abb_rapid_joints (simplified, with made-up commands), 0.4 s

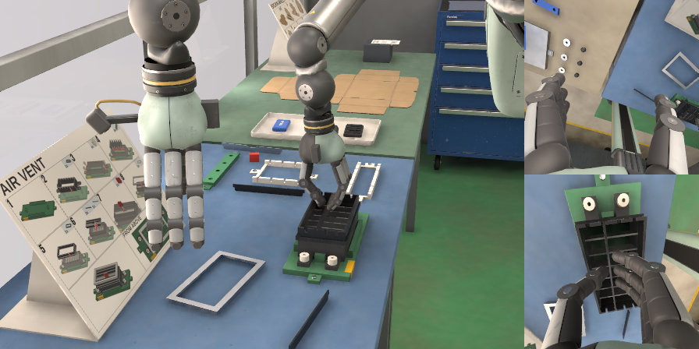R joints 86 36 -115 111 -67 -7 -16, 406 -177 92, -12 0 -99, -99 2 12, 7, tips 0 -13 145, 23 10 147, 0 11 147, -23 12 147. L joints -36 128 27 111 -66 23 -114, 479 391 325, -1 1 -100, 34 -94 -1, 126, tips 0 76 145, 23 -74 147, 0 -74 147, -23 -74 147. Torso joints 895. Base. Camera 166 1087 679, 26 -88 -38, -96 -28 -2
T_ROB_R: MoveAbsJ [85.8,36.5,-115.5,110.6,-66.7,-6.6,-16.3], v10, fine, tool0;
T_ROB_R: g_MoveTo 6.5;
T_ROB_R: Set_thumb [0.0,-13.4,145.4];
T_ROB_R: Set_index [23.0,10.3,147.0];
T_ROB_R: Set_middle [0.0,10.8,147.3];
T_ROB_R: Set_ring [-23.0,11.7,146.7];
T_ROB_L: MoveAbsJ [-35.6,128.0,27.4,110.8,-65.7,22.8,-114.1], v10, fine, tool0;
T_ROB_L: g_MoveTo 126.1;
T_ROB_L: Set_thumb [0.0,75.7,144.9];
T_ROB_L: Set_index [23.0,-74.1,146.5];
T_ROB_L: Set_middle [0.0,-74.1,146.5];
T_ROB_L: Set_ring [-23.0,-74.1,146.5];
Set_torso [895.4];
Set_base [0.0,0.0,0.0];

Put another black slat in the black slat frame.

T_ROB_R: MoveAbsJ [90.1,38.3,-112.8,115.3,-70.8,-3.2,-13.2], v150, fine, tool0;
T_ROB_R: g_MoveTo 13.1;
T_ROB_R: Set_thumb [0.0,-16.4,145.4];
T_ROB_R: Set_index [23.0,13.8,147.1];
T_ROB_R: Set_middle [0.0,14.8,147.3];
T_ROB_R: Set_ring [-23.0,14.1,146.8];
Set_base [-0.1,0.1,0.0];
